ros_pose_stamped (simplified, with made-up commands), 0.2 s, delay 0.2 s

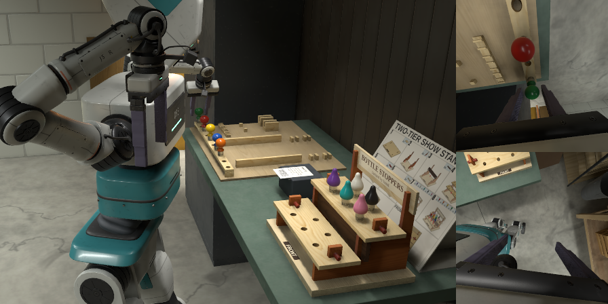R 179 -320 372, 0 0 -100, 0 -100 0, 128. L 29 819 89, -20 46 -87, -91 -41 0, 50. Base. Camera 504 -1326 786, -15 92 -37, 99 17 2
right_pose: {position: {x: 0.1794, y: -0.3197, z: 0.3716}, orientation: {x: -1.000, y: 0.001, z: 0.000, w: 0.000}}
right_gripper: {position: 0.1280}
left_pose: {position: {x: 0.0294, y: 0.8190, z: 0.0885}, orientation: {x: -0.812, y: 0.524, z: 0.216, w: 0.142}}
left_gripper: {position: 0.0499}
base: {forward: 0.0000, left: 0.0000, turn_left: 0.000}

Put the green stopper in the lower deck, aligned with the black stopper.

left_pose: {position: {x: 0.0293, y: 0.8191, z: 0.0916}, orientation: {x: -0.812, y: 0.524, z: 0.216, w: 0.141}}
left_gripper: {position: 0.0264}
